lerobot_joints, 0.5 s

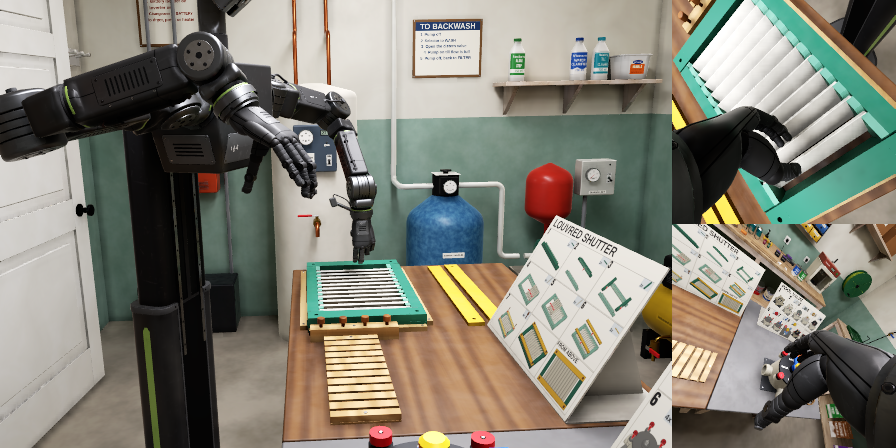R joints 121 105 -105 123 -101 71 -161, 400 -439 414, 0 0 -100, 100 0 0, 81, tips 13 -10 103, 18 89 104, 3 90 105, -11 90 102, -24 88 86. L joints 67 79 -120 118 53 -50 -10, 262 376 92, -25 57 -78, -33 71 63, 30, tips 13 -18 104, 20 -61 105, 5 -61 105, -8 -34 56, -18 -33 50. Torso joints 901. Base. Camera 747 -1185 539, -32 92 -21, 94 33 -2
{"right_j1.pos": 121.0, "right_j2.pos": 105.1, "right_j3.pos": -105.5, "right_j4.pos": 122.6, "right_j5.pos": -100.5, "right_j6.pos": 71.4, "right_j7.pos": -161.0, "right_grip.pos": 100, "right_thumb_x.pos": 12.6, "right_thumb_y.pos": -10.4, "right_thumb_z.pos": 103.3, "right_index_x.pos": 17.7, "right_index_y.pos": 89.0, "right_index_z.pos": 104.3, "right_middle_x.pos": 3.3, "right_middle_y.pos": 89.6, "right_middle_z.pos": 105.3, "right_ring_x.pos": -10.5, "right_ring_y.pos": 89.9, "right_ring_z.pos": 102.2, "right_little_x.pos": -23.7, "right_little_y.pos": 87.8, "right_little_z.pos": 85.8, "left_j1.pos": 67.5, "left_j2.pos": 78.5, "left_j3.pos": -119.9, "left_j4.pos": 118.2, "left_j5.pos": 52.7, "left_j6.pos": -50.4, "left_j7.pos": -9.7, "left_grip.pos": 38, "left_thumb_x.pos": 12.6, "left_thumb_y.pos": -18.1, "left_thumb_z.pos": 104.4, "left_index_x.pos": 20.4, "left_index_y.pos": -61.0, "left_index_z.pos": 105.1, "left_middle_x.pos": 5.4, "left_middle_y.pos": -61.4, "left_middle_z.pos": 104.9, "left_ring_x.pos": -8.2, "left_ring_y.pos": -33.8, "left_ring_z.pos": 55.7, "left_little_x.pos": -18.3, "left_little_y.pos": -33.2, "left_little_z.pos": 49.7, "t1.pos": 901.3, "forward.pos": 0.0, "left.pos": 0.0, "turn_left.pos": 0.0}

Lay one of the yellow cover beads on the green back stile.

{"right_j1.pos": 121.0, "right_j2.pos": 105.2, "right_j3.pos": -105.5, "right_j4.pos": 122.7, "right_j5.pos": -100.5, "right_j6.pos": 71.4, "right_j7.pos": -161.0, "right_grip.pos": 100, "right_thumb_x.pos": 12.5, "right_thumb_y.pos": -10.3, "right_thumb_z.pos": 103.3, "right_index_x.pos": 17.8, "right_index_y.pos": 89.0, "right_index_z.pos": 104.3, "right_middle_x.pos": 3.3, "right_middle_y.pos": 89.6, "right_middle_z.pos": 105.3, "right_ring_x.pos": -10.6, "right_ring_y.pos": 89.9, "right_ring_z.pos": 102.2, "right_little_x.pos": -23.7, "right_little_y.pos": 87.8, "right_little_z.pos": 85.8, "left_j1.pos": 68.2, "left_j2.pos": 75.4, "left_j3.pos": -115.7, "left_j4.pos": 109.4, "left_j5.pos": 54.5, "left_j6.pos": -42.8, "left_j7.pos": 6.6, "left_grip.pos": 61, "left_thumb_x.pos": 12.6, "left_thumb_y.pos": -8.6, "left_thumb_z.pos": 104.3, "left_index_x.pos": 20.4, "left_index_y.pos": -69.9, "left_index_z.pos": 105.0, "left_middle_x.pos": 5.4, "left_middle_y.pos": -70.4, "left_middle_z.pos": 104.8, "left_ring_x.pos": -8.2, "left_ring_y.pos": -33.8, "left_ring_z.pos": 55.8, "left_little_x.pos": -18.1, "left_little_y.pos": -33.3, "left_little_z.pos": 49.7, "t1.pos": 901.8, "forward.pos": 0.1, "left.pos": -0.1, "turn_left.pos": 0.0}
